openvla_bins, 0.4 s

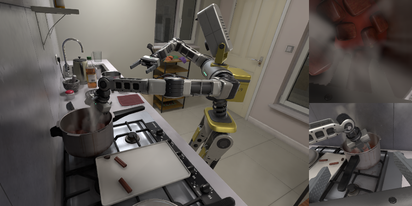R -84 -194 933, -61 56 -57, -79 -32 53, 110. L -302 87 793, -45 83 34, -74 -55 38, 32. Base. Camera 582, 6 -89 -45

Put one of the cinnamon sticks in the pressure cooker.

128 128 128 128 128 128 255 147 87 85 124 147 135 74 128 128 128
